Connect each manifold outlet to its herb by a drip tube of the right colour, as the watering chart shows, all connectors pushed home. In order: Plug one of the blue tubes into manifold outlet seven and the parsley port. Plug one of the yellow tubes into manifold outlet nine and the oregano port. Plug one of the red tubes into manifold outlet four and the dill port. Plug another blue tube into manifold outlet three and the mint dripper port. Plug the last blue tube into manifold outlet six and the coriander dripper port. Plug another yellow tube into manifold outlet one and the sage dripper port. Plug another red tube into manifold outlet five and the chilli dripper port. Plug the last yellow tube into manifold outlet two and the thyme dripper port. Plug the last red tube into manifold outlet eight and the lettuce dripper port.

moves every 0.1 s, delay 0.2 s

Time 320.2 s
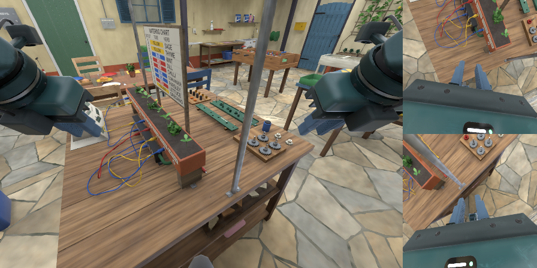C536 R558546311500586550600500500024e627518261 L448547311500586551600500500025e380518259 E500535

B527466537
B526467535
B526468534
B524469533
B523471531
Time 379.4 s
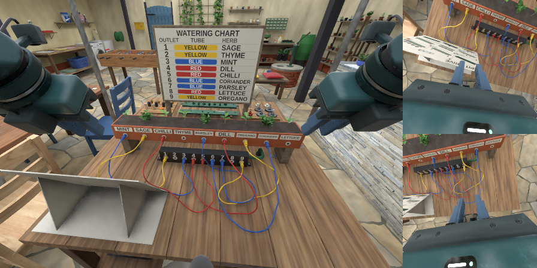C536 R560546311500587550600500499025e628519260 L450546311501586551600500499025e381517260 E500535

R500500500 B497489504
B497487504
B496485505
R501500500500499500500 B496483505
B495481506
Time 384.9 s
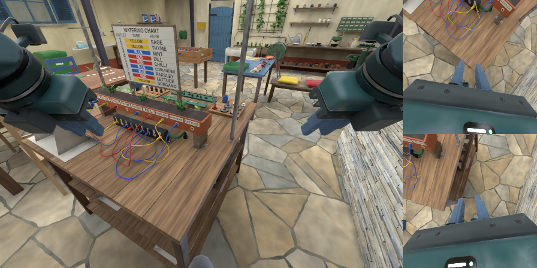C536 R560546311500587550600500500025e628519260 L450546311500586551600500499025e380517260 E500535

B497487504
B497489503
B498490503
B498492503
B498495502
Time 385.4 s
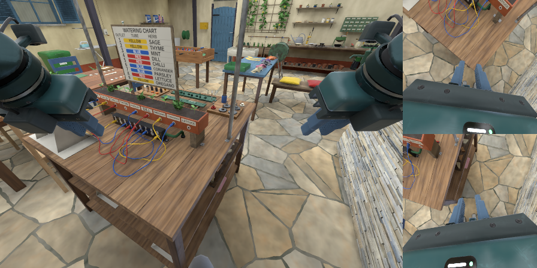C536 R560546311500587550600500500025e628519260 L450546311500586551600500499025e380517260 E500535

B499497501
hold
hold
hold
hold
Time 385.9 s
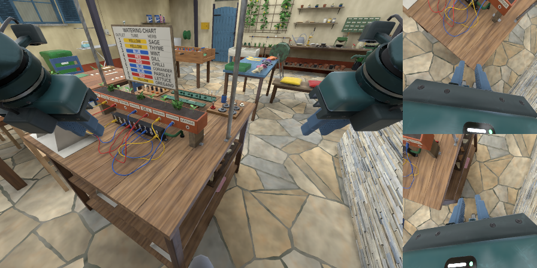C536 R560546311500587550600500500025e628519261 L450546311501586551600500499025e381517260 E500535

hold
B501499501
B502497502
B503495504
B505492506
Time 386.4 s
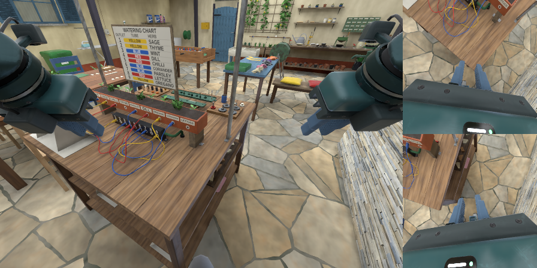C536 R560546311500587550600500500025e628519260 L450546311501586551600500499025e381517260 E500535

B507490508
B509487510
B510485511
B511483513
B513481514
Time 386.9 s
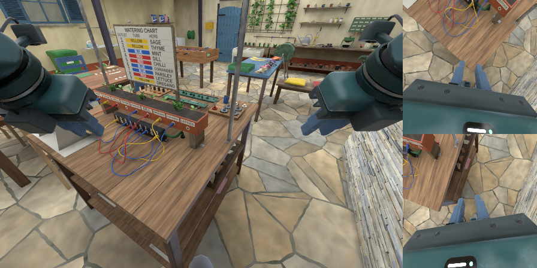C536 R560546311500587550600500500025e627519259 L450546311501586551600500499025e380517260 E500535

B515479516
B516477518
B517475520
B518473521
B519472522
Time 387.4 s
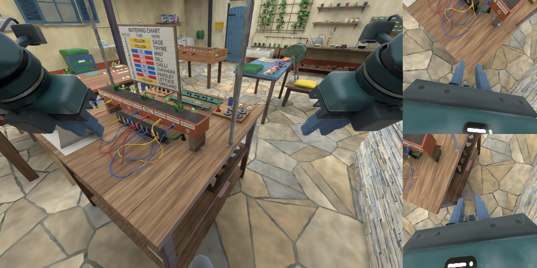C536 R560546311500587550600500500025e627519258 L450546311501586551600500499025e380517260 E500535

B521470523
B522468524
B523466526
B524465527
B525464528
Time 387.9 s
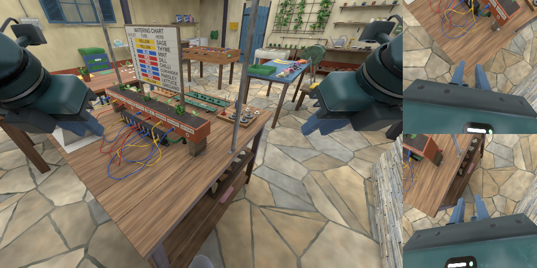C536 R560546311500587550600500500025e627519258 L450546311501586551600500499025e379517260 E500535

B526463529
B527463529
B527462530
B528460531
B528460531
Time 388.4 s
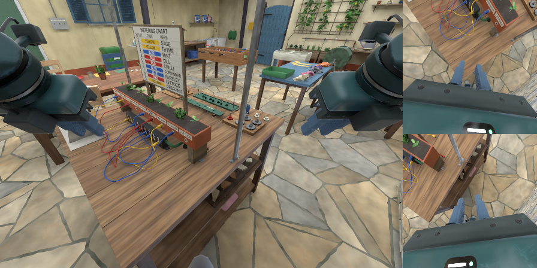C536 R560546311500587550600500500025e626519258 L450546311501586551600500499025e379517260 E500535

B529459532
B529459532
B529459532
B529459532
B529458532
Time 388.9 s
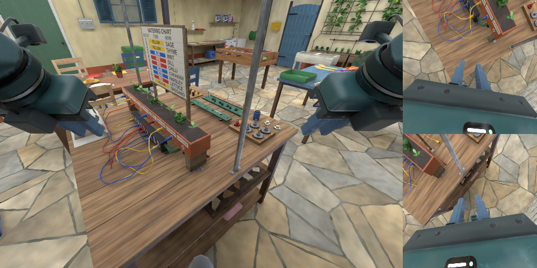C536 R560546311500587550600500500025e626519258 L450546311501586551600500499025e379517260 E500535

B529459532
B529459532
B529460532
B528460531
B527461530
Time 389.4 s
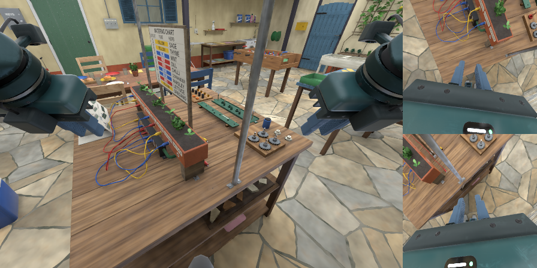C536 R560546311500587550600500500025e626519258 L450546311501586551600500499025e379517260 E500535

B527461530
B526462529
B526463529
B524465527
B524466526
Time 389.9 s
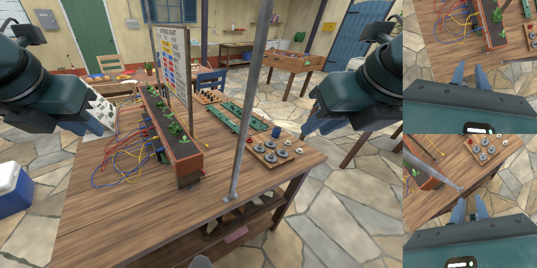C536 R560546311500587550600500500025e626519258 L450546311501586551600500499025e379517260 E500535

B523468525
B522469525
B520471523
B519472521
B518474520
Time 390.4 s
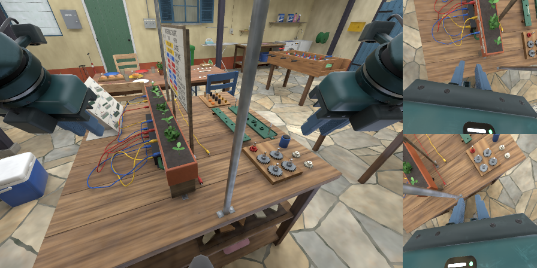C536 R560546311500587550600500500025e627519258 L450546311501586551600500499025e379517260 E500535

B517476519
B515478517
B513479516
B512482514
B511484512
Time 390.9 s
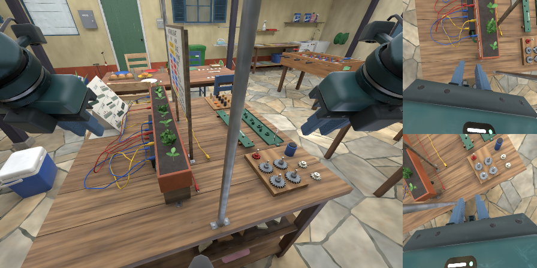C536 R560546311500587550600500500025e627519259 L450546311501586551600500499025e380517260 E500535

B510486510
B508488509
B506491507
B504494506
B503496504
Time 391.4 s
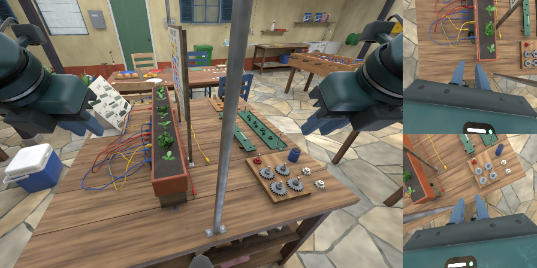C536 R560546311500587550600500500025e627519260 L450546311500586551600500499025e380517260 E500535

hold
hold
hold
hold
hold
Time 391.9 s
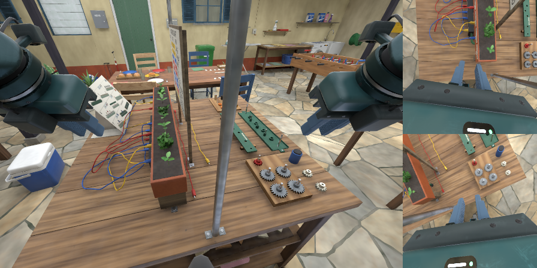C536 R560546311500587550600500500025e628519260 L450546311501586551600500499025e381517260 E500535

hold
R497504505500499500500
R493510511
R487518521500497500500
R482525529501496500500
R477532537501494500500
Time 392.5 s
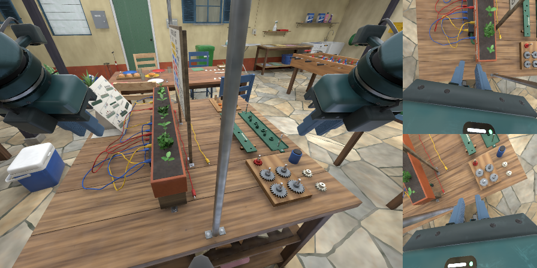C536 R558547313500587550600500501025e627520262 L450546311501586551600500499025e381517260 E500535

R474537542501494501500
R473539545502494501500e480509531
R473539546502493501500e477510531
R473538545502493500500e475512531
R472539545502493500500e475516530
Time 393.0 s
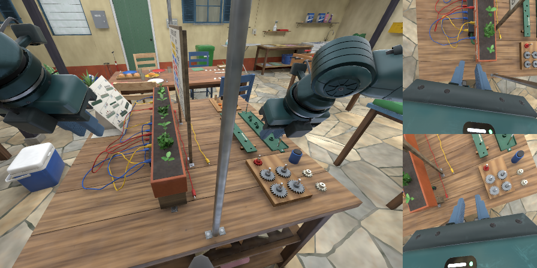C536 R547564332495586550599500510025e619523276 L450546311500586551600500499025e381517260 E500535

R472540545503494501500e474518528
R473540545504494501500
R474540544506494502500
R474542544507495502500
R474542543508495503500
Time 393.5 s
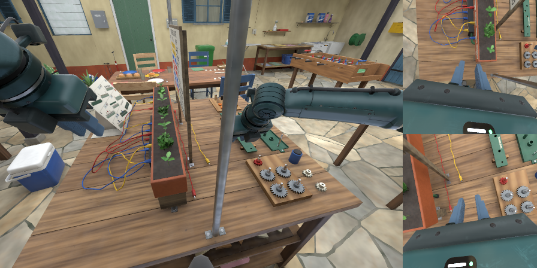C536 R533584355488584553598500521025e606531292 L450546311500586551600500499025e381517260 E500535

R474542543508495503500e469527517
R475542543508495502500
R475542542508495502500
R477542537507496502500
R482541530506497502500
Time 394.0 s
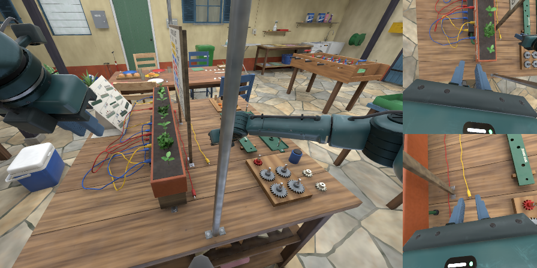C536 R520606378480577561595501530025e589546302 L450546311500586551600500499025e381517260 E500535

R487540521505498502500
R492539513504498501500e476525499
R497535507
R499529503
R501522500
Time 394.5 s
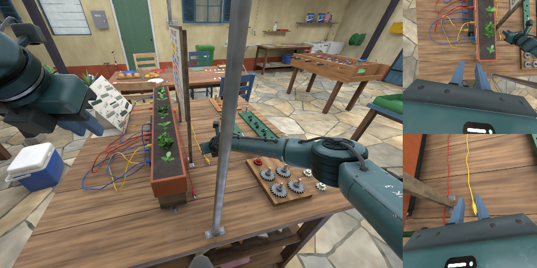C536 R511628391475570567594500535025e573562304 L450546311500586551600500499025e381517260 E500535

R500513500
R500506500
hold
R500500500
hold
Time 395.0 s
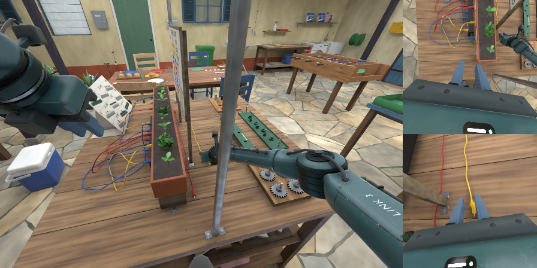C536 R511638392475570567593500536025e568568303 L450547311501586551600500499025e381517260 E500535

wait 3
R501501500
R501503500
R502506500500501500500
R501506500
R502506500499501501500
R501506500
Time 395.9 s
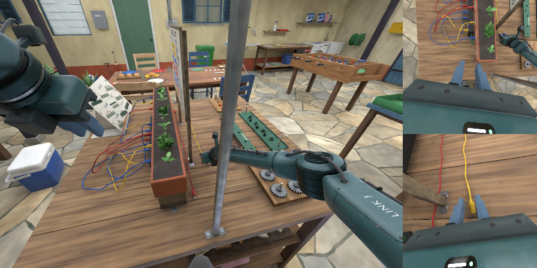C536 R511639392475570567594500535025e568569303 L450547311501586551600500499025e381517260 E500535

R501506500
R500506500
R500506500
R499506500
R500506500
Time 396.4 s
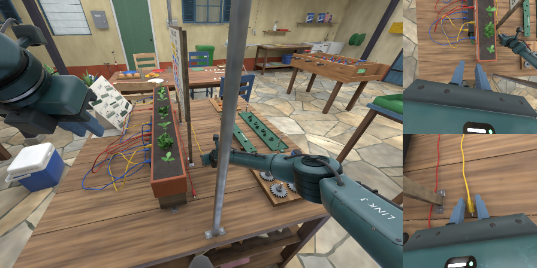C536 R512642392475570567594501534025e567571302 L450547311501586551600500499025e381517260 E500535

R500506500
R500506500
R500500500
hold
hold
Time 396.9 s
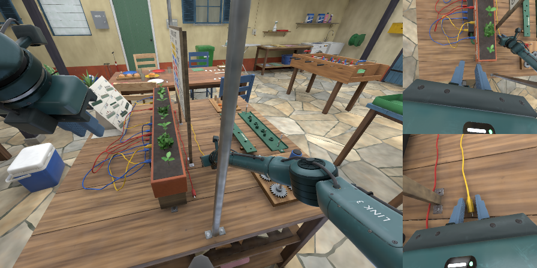C536 R512644393475569567594501534025e565573302 L450547311501586551600500499025e381517261 E500535

hold
hold
hold
R500500500500500500475
hold
hold
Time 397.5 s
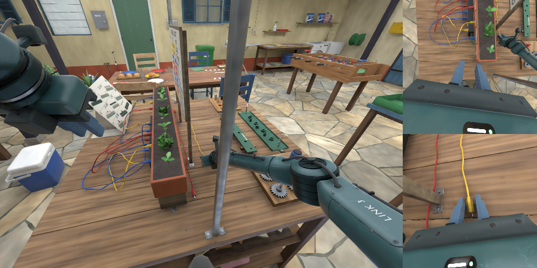C536 R512644392475570567594501534025e566572302 L450547311501586551600500499025e381517260 E500535

hold
hold
hold
R503497493
R507495484
R513492474
